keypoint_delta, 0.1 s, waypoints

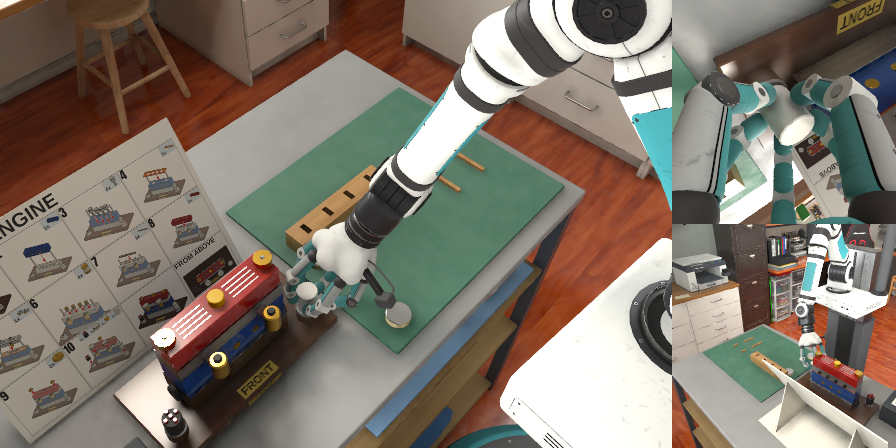R -33 881 563, -51 84 -17, -83 -43 37, 34, tips 0 -24 147, 22 -8 147, 18 20 148, -15 19 146, -23 -6 146. Base. Camera 951, 1 78 63, 100 -1 0

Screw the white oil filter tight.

R501500501481489495513509501t500505498i495503498m491495496r502497498l505500499 B500500500
